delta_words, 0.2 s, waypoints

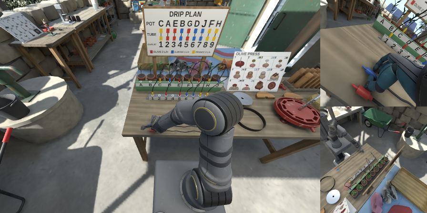R -51 652 386, -21 98 0, 1 0 100, 11, tips 15 22 90, 14 57 92, 5 36 62. Base. Head 1 50. Camera 1491, 0 77 64, 100 0 0

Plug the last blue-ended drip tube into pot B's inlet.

R right 1 down 2 tipaway 0 open 1t500499500i500500499m500500500 B500500500
